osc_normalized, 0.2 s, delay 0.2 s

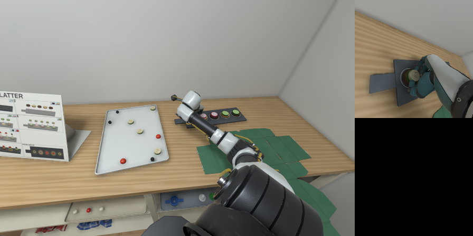R 427 -595 28, 0 0 -100, 34 -94 0, 17, tips 17 25 107, 17 68 108, 6 45 63, -10 42 56, -22 42 51. Base. Head -46 40. Camera 70 -67 586, 50 -55 -67, -72 -69 3

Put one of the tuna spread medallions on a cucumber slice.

[0.000, -0.001, -0.003, 0.000, 0.000, 0.000, 0.64, -0.002, -0.033, 0.009, -0.005, 0.037, 0.012, 0.000, 0.000, 0.000, 0.000, 0.000, 0.000, 0.000, 0.000, 0.000, 0.000, 0.000, 0.000, 0.000, 0.000]
